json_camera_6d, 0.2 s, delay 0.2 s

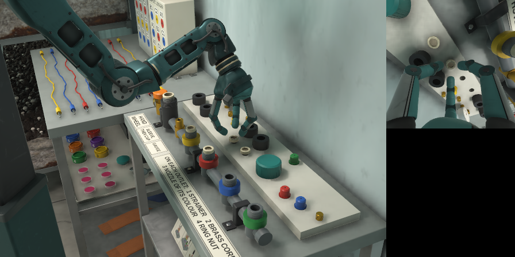R 104 -2 1117, 5 88 48, -74 -29 61, 34, tips 0 -25 153, 22 13 152, -22 12 153. Base. Camera 1468, -5 -87 -48
{"arm": {"position": [0.104, -0.002, 1.117], "rotation": [-0.675, 0.384, -0.630, -0.736, -0.291, 0.611], "gripper": 0.034, "thumb": [0.000, -0.025, 0.153], "index": [0.022, 0.013, 0.152], "middle": [-0.022, 0.012, 0.153]}, "base": [0.000, 0.000, 0.000]}

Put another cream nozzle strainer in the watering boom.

{"arm": {"position": [0.105, 0.015, 1.126], "rotation": [-0.675, 0.385, -0.630, -0.736, -0.291, 0.611], "gripper": 0.034, "thumb": [0.000, -0.025, 0.153], "index": [0.022, 0.013, 0.152], "middle": [-0.021, 0.012, 0.152]}, "base": [0.000, 0.000, 0.001]}
